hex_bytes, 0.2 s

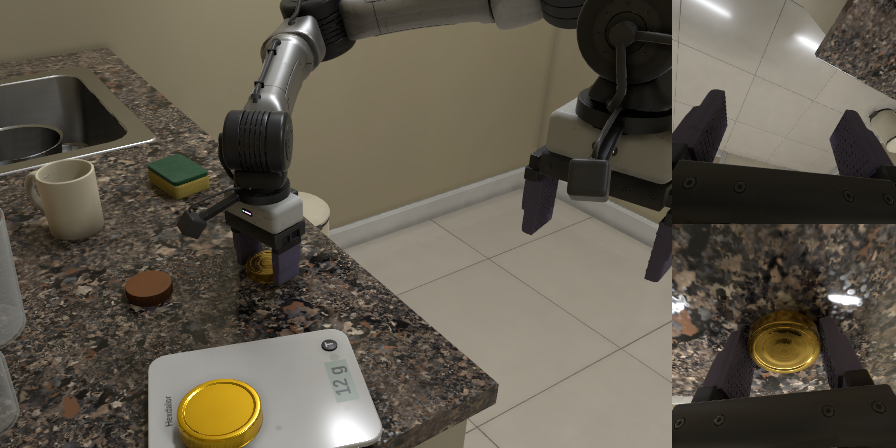R -94 496 736, 0 100 0, -74 0 67, 60. L 213 291 468, 0 100 0, -74 0 67, 94. Base. Camera 1425, 0 51 86, 100 1 0

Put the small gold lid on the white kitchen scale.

807806710800800800759800800800800800800000800800800
